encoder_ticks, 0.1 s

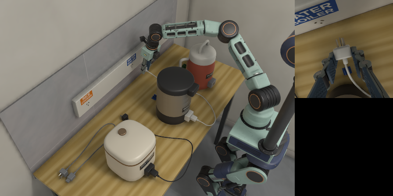R joints 31 59 71 74 -63 73 40, 680 38 172, 23 -2 -97, -5 -100 1, 32. Torso joints 316. Base. Camera -53 1076 1273, 39 -56 -73, -82 -57 1
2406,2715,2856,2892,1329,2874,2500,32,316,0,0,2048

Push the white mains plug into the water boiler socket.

2379,2718,2854,2875,1333,2879,2479,0,316,0,0,2048
